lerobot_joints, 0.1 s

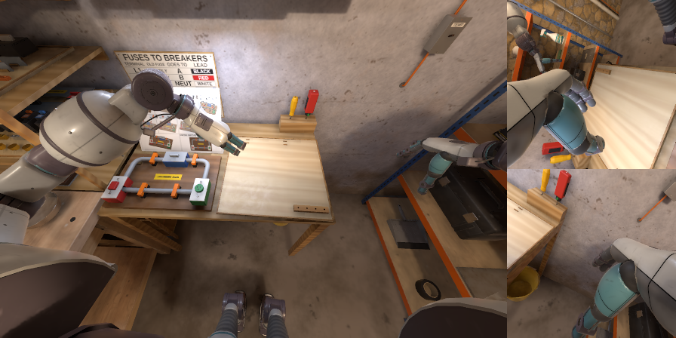R joints 10 115 -27 127 52 -26 64, 499 -485 1061, 0 0 -100, 100 1 0, 119, tips 21 -14 152, 30 130 154, 6 130 155. L joints 50 57 -37 128 91 -69 -70, 523 137 1099, 47 -18 -86, 42 91 4, 63, tips 21 -16 153, 34 -100 155, 9 -99 155. Torso joints 549. Base. Head 6 54. Camera 127 7 1518, 58 6 -81, 10 -100 0
{"right_j1.pos": 9.7, "right_j2.pos": 115.0, "right_j3.pos": -27.0, "right_j4.pos": 127.4, "right_j5.pos": 51.8, "right_j6.pos": -25.9, "right_j7.pos": 64.3, "right_grip.pos": 100, "right_thumb_x.pos": 21.4, "right_thumb_y.pos": -13.6, "right_thumb_z.pos": 151.9, "right_index_x.pos": 29.9, "right_index_y.pos": 129.6, "right_index_z.pos": 153.6, "right_middle_x.pos": 5.8, "right_middle_y.pos": 130.3, "right_middle_z.pos": 154.5, "left_j1.pos": 50.4, "left_j2.pos": 56.7, "left_j3.pos": -37.0, "left_j4.pos": 127.9, "left_j5.pos": 91.3, "left_j6.pos": -69.4, "left_j7.pos": -70.1, "left_grip.pos": 53, "left_thumb_x.pos": 21.4, "left_thumb_y.pos": -16.0, "left_thumb_z.pos": 153.5, "left_index_x.pos": 33.6, "left_index_y.pos": -99.7, "left_index_z.pos": 154.5, "left_middle_x.pos": 8.9, "left_middle_y.pos": -99.0, "left_middle_z.pos": 154.6, "t1.pos": 548.5, "forward.pos": 0.0, "left.pos": 0.0, "turn_left.pos": 0.0, "pan.pos": 5.7, "tilt.pos": 54.4}

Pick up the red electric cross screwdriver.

{"right_j1.pos": 9.9, "right_j2.pos": 115.0, "right_j3.pos": -27.2, "right_j4.pos": 127.4, "right_j5.pos": 51.8, "right_j6.pos": -25.7, "right_j7.pos": 64.4, "right_grip.pos": 100, "right_thumb_x.pos": 21.2, "right_thumb_y.pos": -13.5, "right_thumb_z.pos": 151.9, "right_index_x.pos": 30.0, "right_index_y.pos": 129.5, "right_index_z.pos": 153.6, "right_middle_x.pos": 5.7, "right_middle_y.pos": 130.2, "right_middle_z.pos": 154.5, "left_j1.pos": 56.3, "left_j2.pos": 48.5, "left_j3.pos": -41.2, "left_j4.pos": 122.7, "left_j5.pos": 84.8, "left_j6.pos": -72.6, "left_j7.pos": -60.9, "left_grip.pos": 51, "left_thumb_x.pos": 21.4, "left_thumb_y.pos": -18.0, "left_thumb_z.pos": 153.5, "left_index_x.pos": 33.6, "left_index_y.pos": -96.7, "left_index_z.pos": 154.5, "left_middle_x.pos": 8.9, "left_middle_y.pos": -97.0, "left_middle_z.pos": 154.6, "t1.pos": 548.6, "forward.pos": -0.1, "left.pos": -0.1, "turn_left.pos": 0.0, "pan.pos": 5.8, "tilt.pos": 54.4}
